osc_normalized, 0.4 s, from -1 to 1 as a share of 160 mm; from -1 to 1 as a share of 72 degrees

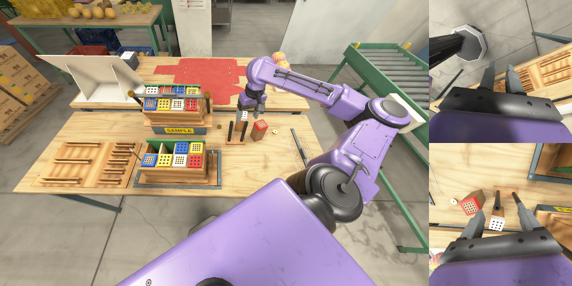R 421 -387 200, 0 1 -100, 26 97 1, 72. L 309 384 322, 0 0 -100, 94 35 0, 26. Base. Head -31 57. Camera 111 -36 666, 47 -28 -83, -51 -86 0

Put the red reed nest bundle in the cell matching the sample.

[-0.050, -0.422, -0.194, -0.003, 0.004, 0.047, -0.52, 0.000, 0.000, 0.000, 0.000, 0.000, 0.000, 0.45, 0.000, 0.000, 0.000, 0.000, 0.000]
